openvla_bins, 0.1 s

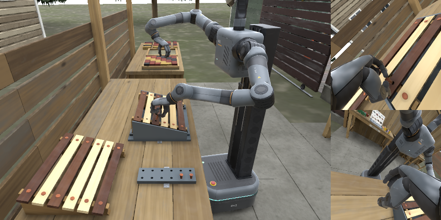R -11 -422 1678, 1 89 46, 87 22 -44, 43, tips 17 17 124, 26 77 125, 6 76 125, -15 77 121. L -47 31 1186, -23 86 46, 91 36 -21, 2, tips 17 -31 108, 25 -55 109, 6 -44 67, -13 -42 60. Base. Camera 702, -1 -88 -47

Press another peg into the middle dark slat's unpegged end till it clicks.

128 128 128 128 128 128 113 128 128 128 128 128 128 128 128 128 128 128 128 126 131 129 128 128 128 0 128 128 128 128 128 128 128 128 128 128 128 128 128 128 128
